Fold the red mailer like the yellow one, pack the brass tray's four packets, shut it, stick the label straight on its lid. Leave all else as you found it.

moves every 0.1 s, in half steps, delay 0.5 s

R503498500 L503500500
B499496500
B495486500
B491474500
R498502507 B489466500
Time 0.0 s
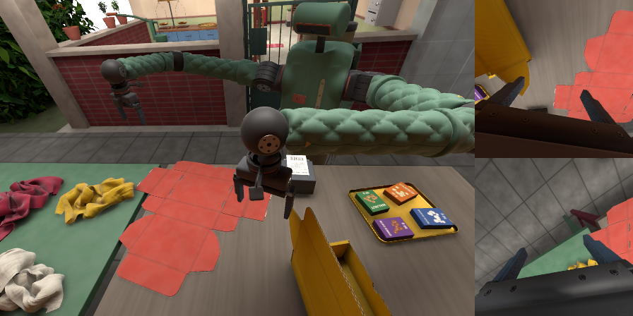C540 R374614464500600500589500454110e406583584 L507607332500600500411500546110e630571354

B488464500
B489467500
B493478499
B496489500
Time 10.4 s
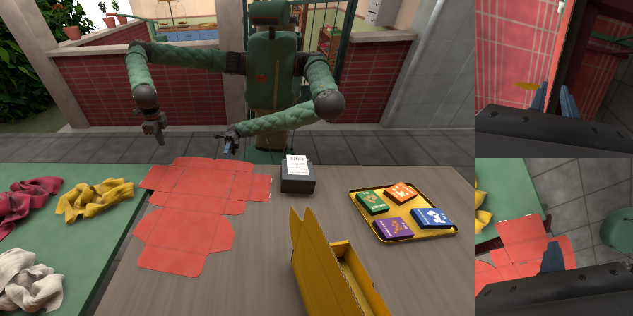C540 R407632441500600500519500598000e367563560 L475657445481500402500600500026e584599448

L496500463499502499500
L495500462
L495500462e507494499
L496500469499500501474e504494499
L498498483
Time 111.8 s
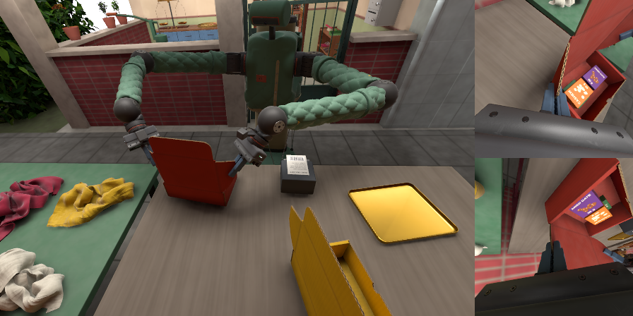C540 R418621395539572442584497553002e370573548 L484621378438572468452497588002e631593450

R520500501503548503500e530484465 L485500508500452497500
R518500499501546501500e518516460 L484500506500454497500
R516500497501540501500e509534462 L486500505501458499500
R513502499497530503500e503536470 L491502505497470500500
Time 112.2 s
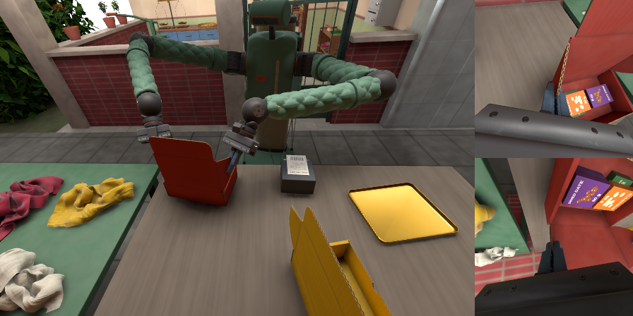C540 R422621396513573433599498517002e376553550 L482621381456572447422498562002e626583450

R511504503491518502500e494538481 L497504508491480502500
R509510513478508506500e476548503 L502510514477492507500
R508516520463502509500 L506516522463498509500
R507522523455498513500 L509522524456502511500
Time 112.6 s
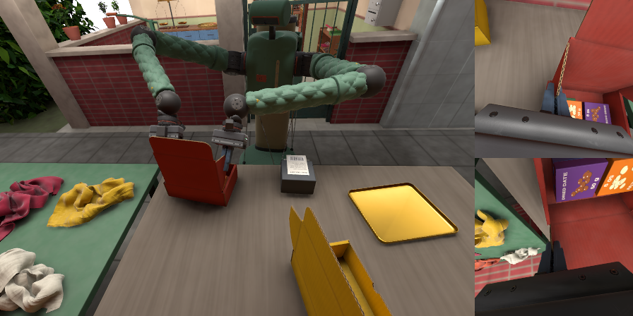C540 R425621396488573433598500482002e382546545 L478621383478573435405500532002e614578449

R506524524453496513500 L510524523453504510500e519530497
R505524520458494514500 L509524519457504509500e513530496
R505522517464494511500 L506520516463504507500e507532496
R504516510477496507500 L505514512474504504500e503524497
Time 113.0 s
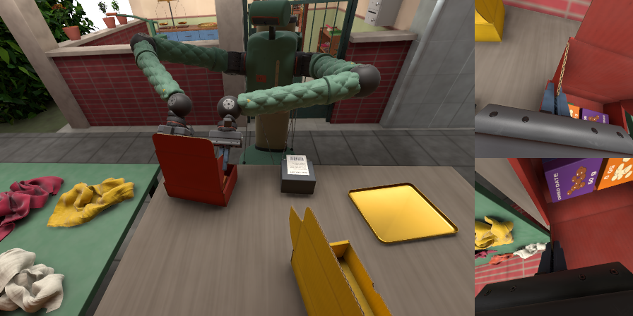C540 R427623399476561424595499470002e377556545 L478623385484561422402499520002e610578449

R503510506486496505500 L504508507486504502500
R503504503 L503502503494504500500
hold
hold
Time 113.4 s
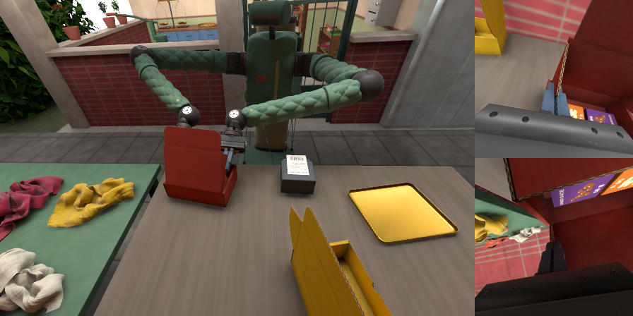C540 R428627403475535410596500473003e371568549 L479627389478535409403499522002e614582449

R501500501500498500522
hold
hold
hold
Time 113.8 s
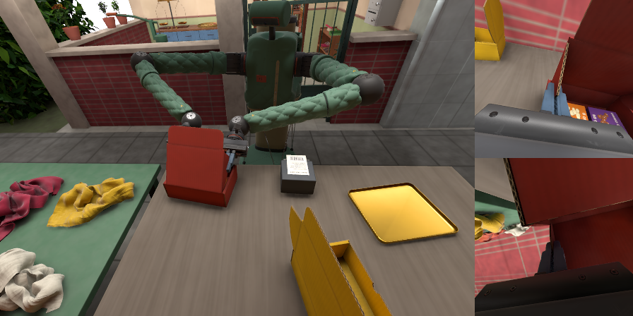C540 R428629404476526407597500475002e369575550 L480629390476526407403499525002e615585448

R501498504
R507492526501502501500e498494504
R513482547503500503536e493482519
R504466555519492512500e487468542
R491454549537482523500e482468557
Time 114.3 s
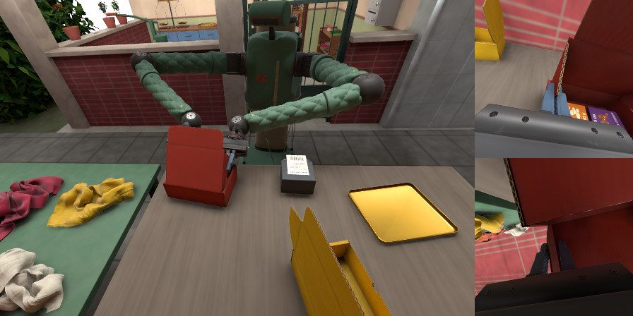C540 R428629404477526406597500476024e368575550 L480629390476526407403499525002e615585448

R480446537547476531500e487452555
R477448529549474531500e507428534
R476448521551472532500e521404524
R475446520552470531500
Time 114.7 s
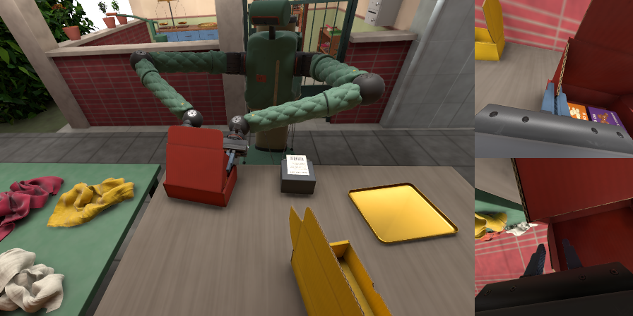C540 R429627409476527407597501475045e367573553 L480629390475526407403499525002e615584448

R481448512551468529500
R489446502552466528500e535442476
R502448487551460524500e531476453
R511448476550456519500e539484435
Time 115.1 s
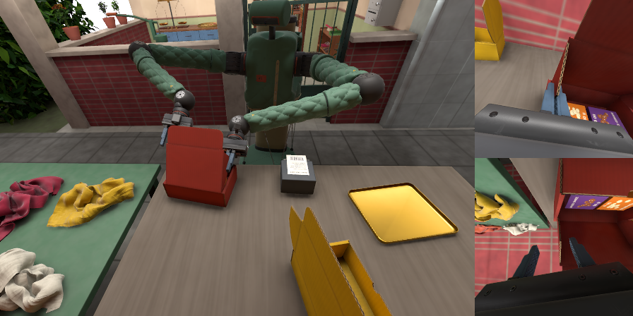C540 R425616417483553417596527498060e366557566 L480629390475527407403500525002e615585448

R520450466549454515500e551480419
R528448459548454511500e564480404
R532450455548452511500e576482393
R536454454545452511500e586488387
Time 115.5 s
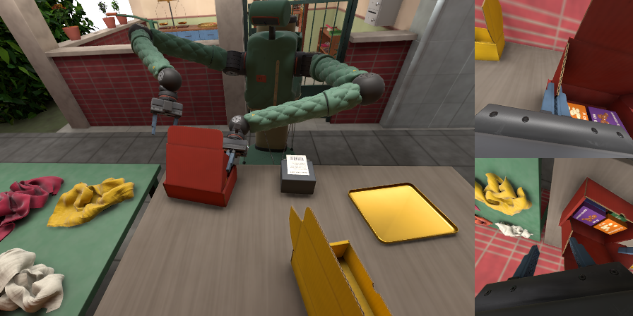C540 R421606419486574434587541528060e371545566 L480629390475527407403500525002e615585448

R555462447541454506500e598496382
R574474444535460503500e606504379
R589490443527468503500e608510386
R593502448520474501500e598518400
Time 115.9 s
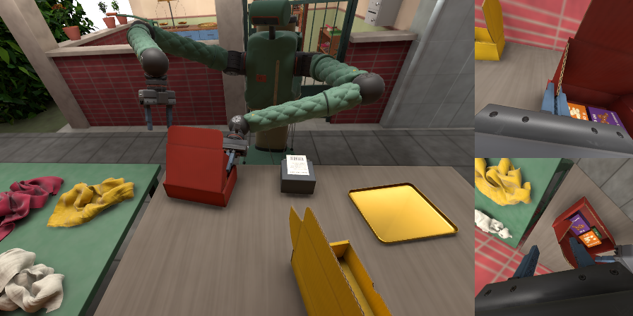C540 R424595412495592461567532567060e381541551 L480629390476527407403500525002e615584448

R584534462513482499500e573530423
R565562479507490499500e542536448
R539558505e510526478
R519536524e487512501
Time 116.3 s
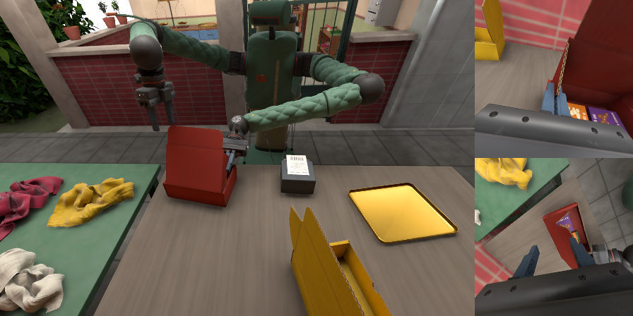C540 R434587401499599489539511591060e400539528 L480629390476527407403500525002e615585448

R508528533e477508510
R507534531500500500500e478512509
R509544527e481516506
R507550526e483518505
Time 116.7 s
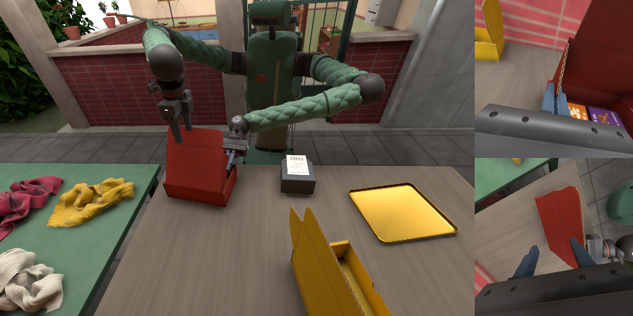C540 R452595392500600501526499597060e414544513 L480629390475527407403500525002e615585448

R505550517e487522498
R503546506e495524491
R499542496e502524485
R498538491500500500486
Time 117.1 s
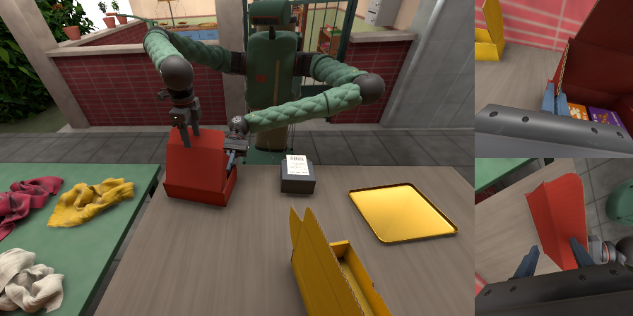C540 R455600397500600500526500597060e410544516 L480629390475526407403500526002e615585448

R498528491
R499520496497500500500
R499516499
R499514499496500501500 L498500504499500501500
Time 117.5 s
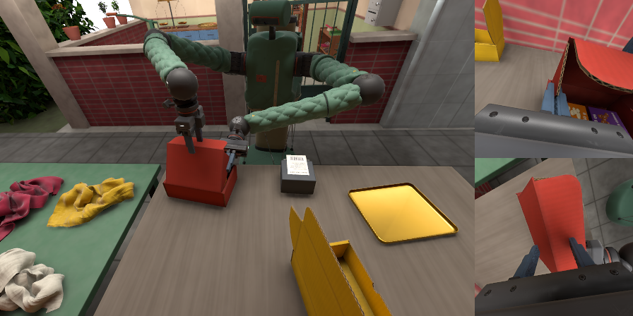C540 R455609400500600500526500597059e407547517 L480629390475525406403500526002e615585448

R499512499
hold
hold
L500498503500500500520
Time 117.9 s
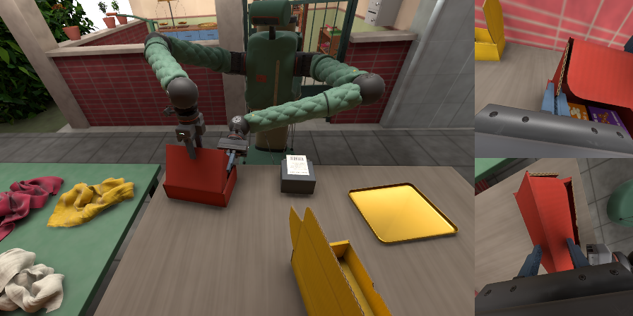C540 R455614398500600500526500597045e408549515 L480629390476527407403500525002e615584448

hold
hold
hold
L504500504
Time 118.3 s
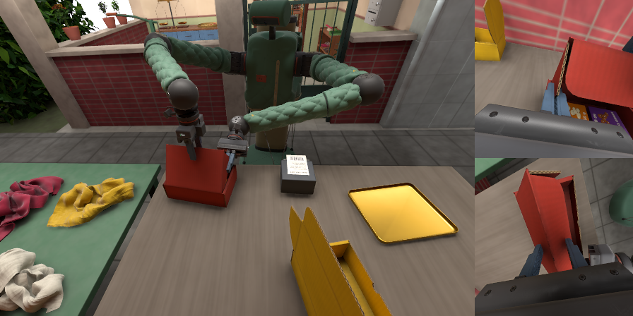C540 R455615398500600499525501597045e407550515 L480629390476526406403500525002e615585448

L509494522
L515486543500502497500
L531480553504506486500e531470507
L549476548508510474500e545446514
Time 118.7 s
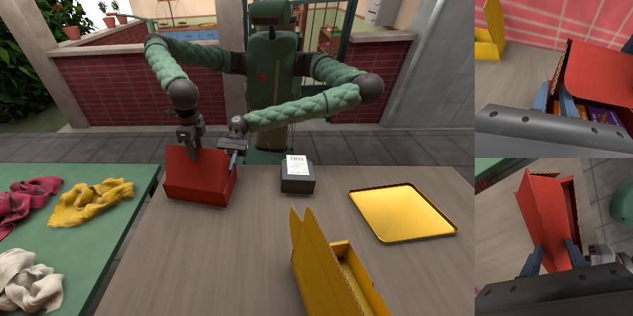C540 R455615398500600499526501597045e407550515 L480629390476526406403500525022e615585448

L556476535512512465500e551436518
L558480528513514458500e549436521
R499510501494500503500 L557484524512516457500e547438522
R500514506487498504500 L560486524511516458500e547440525
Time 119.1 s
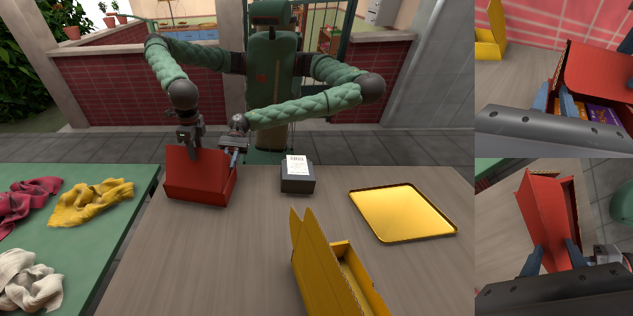C540 R455615398500600499526501597045e407550515 L481628394476526407403500525022e617584448

R501522516477498507500 L562490527508518458500e545446526
R502530523468498510500 L565492527505518458500e547448528
R504534526463500509500 L565496527501518459500
R504536526461500511500e464488541 L567502529498520459500
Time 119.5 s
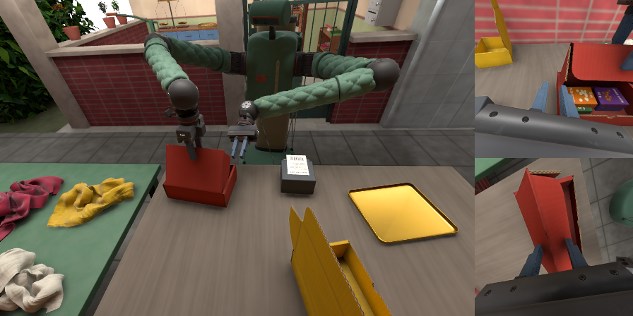C540 R455615398500600499526501597045e407550515 L491623403476538411408520534022e627572452

R503538524461500511500e471488537 L567504529498520459500
R503538521463500509500e476492530 L569502529498520459500
R502538517464500508500e482498522 L567504529496520460500
R502536514467500508500 L567504529496520460500
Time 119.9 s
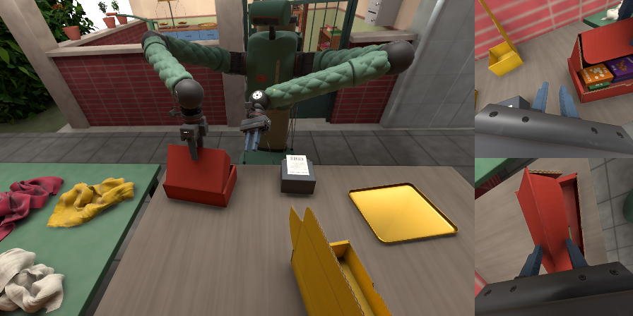C540 R455618400496599484524516596046e402548521 L504621408478550416423544546022e637559458

R502532511473500509500e483516508 L569504529498520459500
R500524508480500505510e483526502 L568502527498520459500
R501518510503500500500e493520495 L568502530496522460500
R501512516524500494523e506510486 L565504530498522462500e555508525
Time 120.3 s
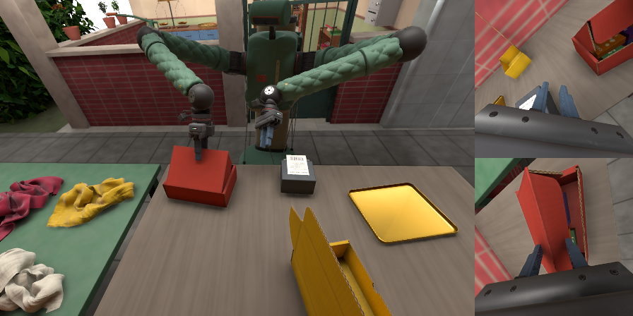C540 R457625405489590458522543587046e395545530 L519621413482555418447565555022e648551464

R503506519537500491500e512504484 L557502524497516467500e550518517
R506508522539500489512 L546504518498512474500
R507512523536500492500 L524500511499508484500
R506514524533500492500
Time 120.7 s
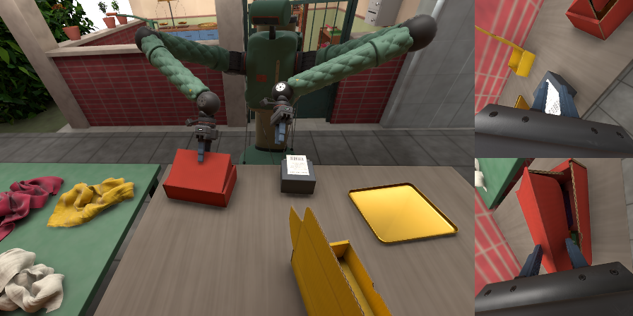C540 R457631407485580441520561577047e391546532 L533622419486557419477577559022e657544472

R506522522530498492500 L500502503499500499500
R503524516527498491500e511520476
R502526509517500495500e511516479
R503528506
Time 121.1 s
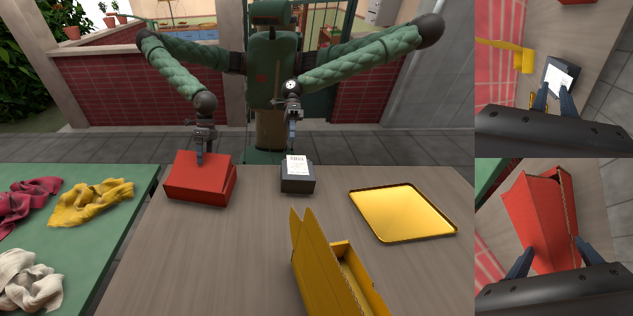C540 R458633411490591460523541588083e392548531 L544622424489559420504581559022e667545477

R501528504503500500500
R500524503
R500514503
R500506500
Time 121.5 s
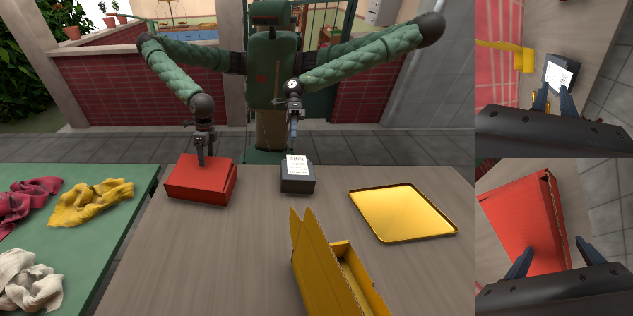C540 R459636414495598480524520595083e394551527 L545622425490559420507581558022e668544478

R499486496
R496462490504500499500
R488434481504500499500e514482495
R477420475504500499500e516478497
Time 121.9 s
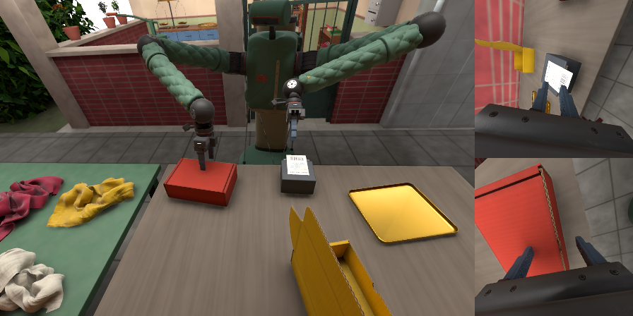C540 R459641415496598483524518595083e394553525 L546622425490559420507581558022e668544478

R452428474e504488502
R426452475503500500460e493502507
R411468476500500500460e487510506
R409470477500500500460e485512508
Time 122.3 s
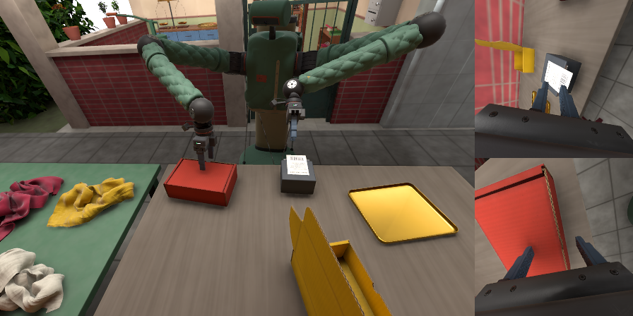C540 R458638413496599484524516596082e395553525 L546622425490559420507581558022e668544478

R408472478500500500460e485514508
R409474480500500500460e488512508
R423480483499500501460 L501500501
R443484487499500501465
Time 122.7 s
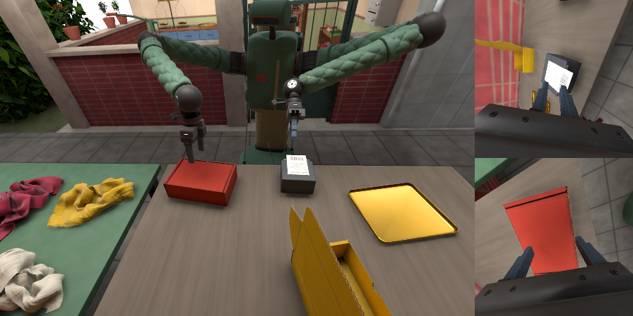C540 R449624408497599487524514596082e395549526 L546622425490559420507581558022e668544478

R468490494
hold
hold
R501500501
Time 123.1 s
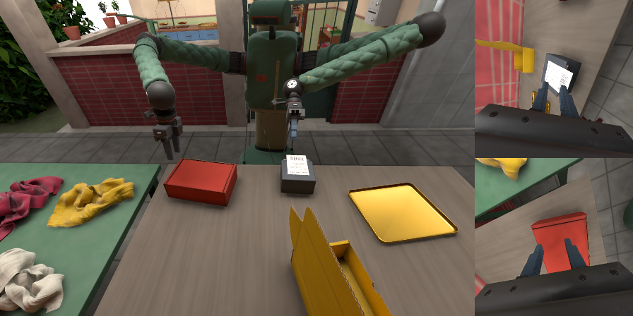C540 R430618403497599487524513596035e392551529 L546622425490559420507581558022e668544478

L501502501
L503512500491500502500e504530486
L507526502480500502500e510562475
L513542499470500503500e504574469
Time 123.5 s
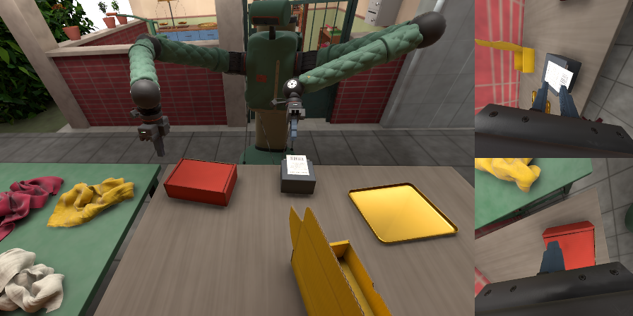C540 R422616401497599487524514596000e390552530 L546622425490559420507581558022e668544478

L514550498462500505500e497574467
L514552498457500506500e500594465
L512552495459500505500e502604466
L508542485464500505500e500598473
L500526473471502504500e499582482
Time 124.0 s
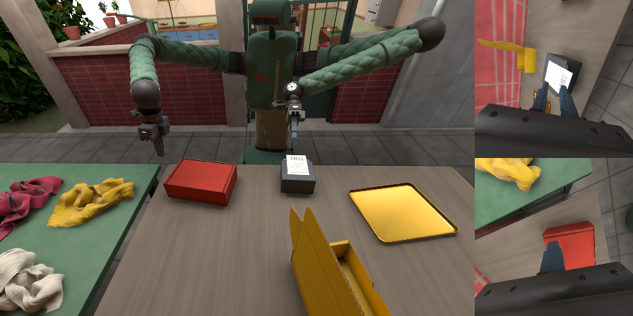C540 R422616401497599487524514596000e390552530 L546625425489553416507585553022e669550475

L497512467483500502500e501550489
L496504469493500501478
L497500479497500500500
hold
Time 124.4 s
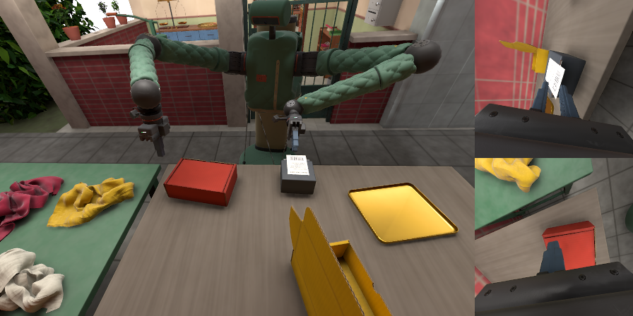C540 R422616401497599487524514596000e390552530 L549636423488525404503597524022e670573468

hold
L501504501
L504490513
L504470529
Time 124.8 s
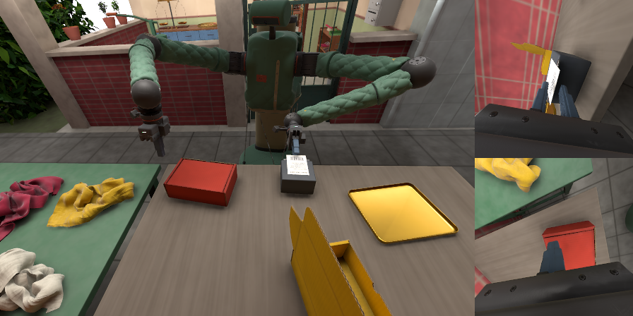C540 R422616401497599487524514596000e390552530 L549639417487514402502599514019e670579467

L509448557504500499500e516472515
L511438574506500500500e516464518
L508444571506500500500e515468516
L507458558e508478512
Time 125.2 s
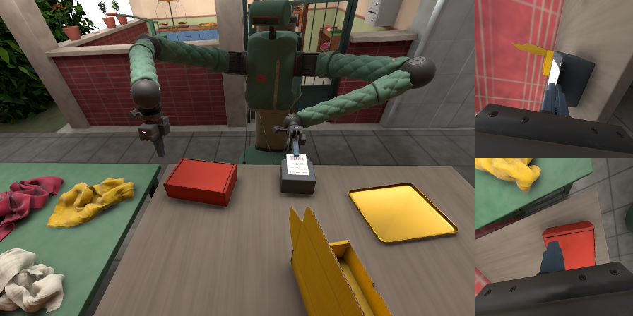C540 R422616401497599487524514596000e390552530 L548638416487513402502599513000e670579467

L505478533
L502490511
L500498503501500499500
hold
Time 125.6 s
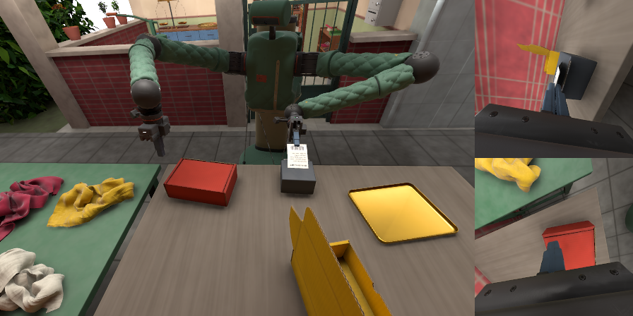C540 R422616401497599487524514596000e390552530 L550629425487515402502599515000e673574470

L500500503500500500500
L497502500
L475500493
L444500486500502500500
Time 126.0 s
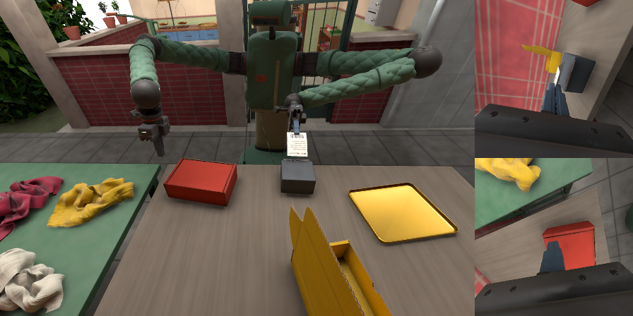C540 R422616401497599487524514596000e391552530 L551623433487517402502599517000e675571471

L417498480e415490453
L402498475500504500500e398484452
L397498472e399492454
L397498472500504500500e397496461
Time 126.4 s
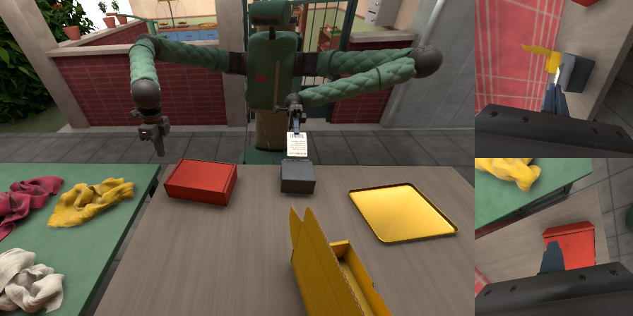C540 R422616401497599487524514596000e391552530 L551623433487518402502598518000e675571471

L395496474499504501500e400498464
L395498474499506501500e402502470
L398498474e406504474
R503500500 L398498474500504500500e405506478
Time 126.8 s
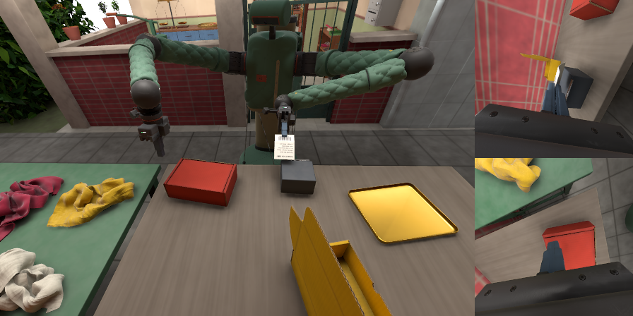C540 R422616401497599487524514596000e390552530 L535623429486518403503598518000e659568463

R522500491 L394496472500504500500e406508480
R545504481 L397496472500504500500e407508484
R571508468 L397498472500504500500e407508487
R583510460 L399500472500504500500e411512491
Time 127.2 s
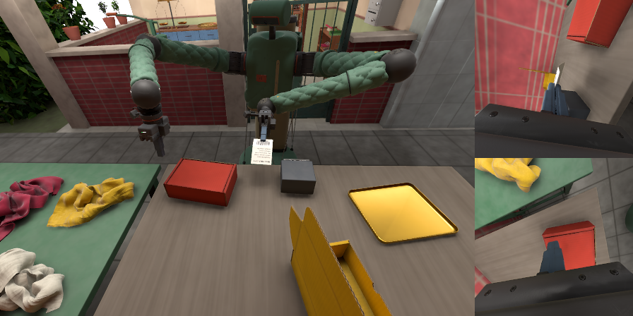C540 R422616401497599487524514596000e390552530 L513622422483517403503598517000e638568456

R591508455e567506437 L398498474500506500500e411512494
R588510458e567508440 L399498472e410512496
R575506464e558508448 L404508474500504500500e414522497
R558506475e544510460 L416526479500504500500e422532498
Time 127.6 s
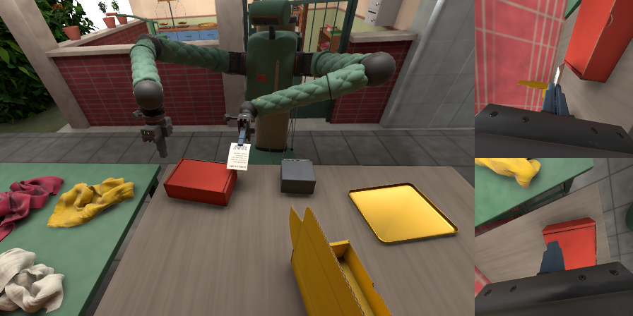C540 R426617399497599487524514596000e393552527 L490622416481518403503598517000e618568451

R535502485 L447544489e446538497
L484552501499502501500e475536496
L504552507
L505542509
